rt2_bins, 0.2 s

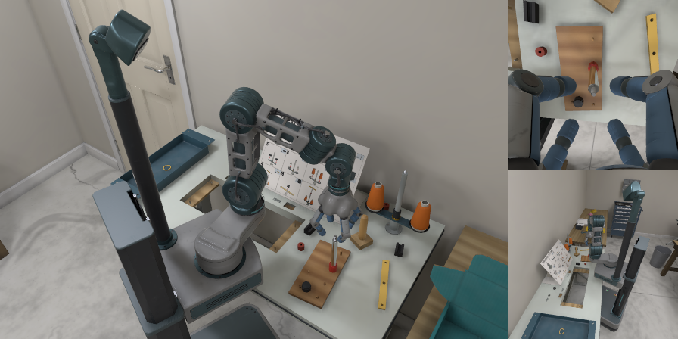R 387 -138 220, 1 0 -100, -29 -96 0, 62, tips 0 -41 157, 40 0 157, 0 40 157, -41 0 157. Base. Camera -211 -801 1206, 35 68 -65, 86 -51 -7

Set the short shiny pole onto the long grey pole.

0 128 128 123 128 128 128 160 128 129 128 126 128 128 128 126 128 130 128 128 128 128 128
